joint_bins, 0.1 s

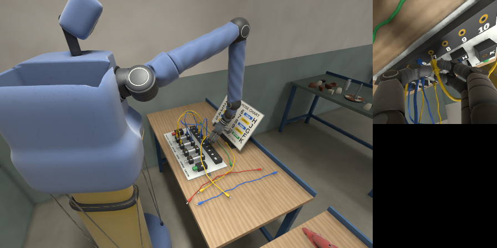R joints -49 125 -37 112 16 25 -41, 343 -609 951, 0 50 -87, -94 29 17, 4, tips 0 -16 159, 15 13 161, -15 8 160. Torso joints 923. Base. Camera -723 -419 1847, 82 -2 -57, -4 -100 -2

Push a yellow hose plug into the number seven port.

128 128 128 128 128 128 128 1 128 128 128 128 128 128 128 128 128 128 128 128 128
